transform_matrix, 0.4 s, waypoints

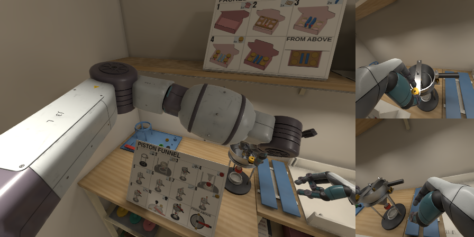R 517 -446 175, 27 71 -65, 93 -36 0, 10, tips 21 37 153, 23 80 154, 8 54 93. L 568 -248 268, 8 -25 -96, -94 -35 1, 15, tips 21 -33 154, 23 -82 155, 9 -54 91. Base. Camera 137 9 696, 85 9 -52, 10 -99 0
right matrix: 0.236 0.933 0.273 0.517 0.603 -0.361 0.712 -0.446 0.762 -0.004 -0.647 0.175; gripper: 0.010; thumb: 0.021 0.037 0.153; index: 0.023 0.080 0.154; middle: 0.008 0.054 0.093
left matrix: 0.340 -0.937 0.084 0.568 -0.903 -0.350 -0.251 -0.248 0.265 0.010 -0.964 0.268; gripper: 0.015; thumb: 0.021 -0.033 0.154; index: 0.023 -0.082 0.155; middle: 0.009 -0.054 0.091
base: 0.000 0.000 0.000

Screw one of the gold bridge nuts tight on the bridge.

right matrix: 0.237 0.933 0.273 0.517 0.602 -0.361 0.712 -0.446 0.762 -0.004 -0.647 0.175; thumb: 0.021 0.036 0.153
left matrix: 0.543 -0.827 0.146 0.569 -0.802 -0.562 -0.200 -0.248 0.248 -0.008 -0.969 0.267; gripper: 0.010; thumb: 0.023 -0.037 0.153
